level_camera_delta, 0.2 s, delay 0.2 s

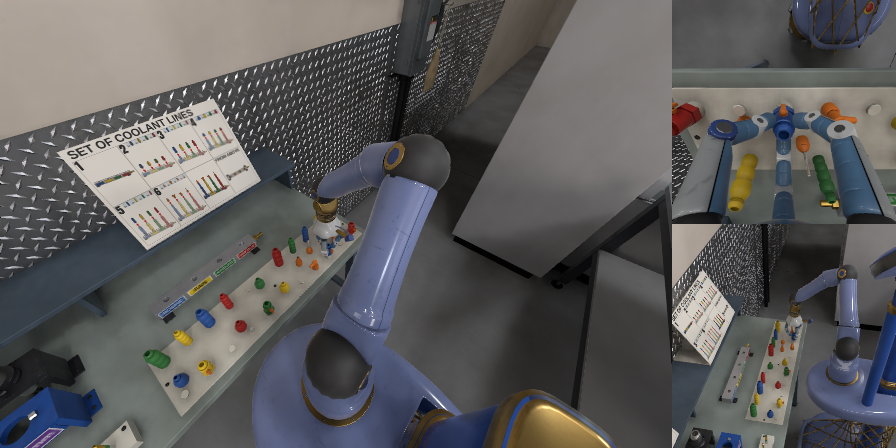R -29 679 515, 0 100 0, -94 0 -35, 20, tips 0 -19 146, 16 9 146, -14 8 146. Base. Camera 730, 0 74 67, 100 0 0

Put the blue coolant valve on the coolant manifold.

R487434495500500500485t500509496i487492493m512494494 B500500500
